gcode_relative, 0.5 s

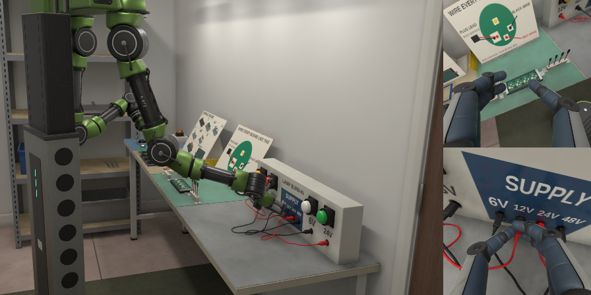R 589 -480 63, 77 -16 -62, -6 -98 18, 0, tips 0 -10 145, 12 1 143, -12 11 147. L 460 178 250, 69 -32 -65, -63 -70 -32, 35, tips 0 27 146, 12 -26 146, -12 -26 146. Base. Camera -643 -1603 692, 62 75 -22, 78 -63 3

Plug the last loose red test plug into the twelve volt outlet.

T1 G91 G1 X3.8 Y-1.2 Z0.0
T1 M100 (thumb) 0.0 8.4 -4.3
T1 M100 (index) 0.0 -4.9 -2.2
T1 M100 (middle) 0.0 -5.3 -3.1
T2 G91 G1 X0.0 Y0.0 Z0.0 A0.0 B0.0 C0.0 S35.4
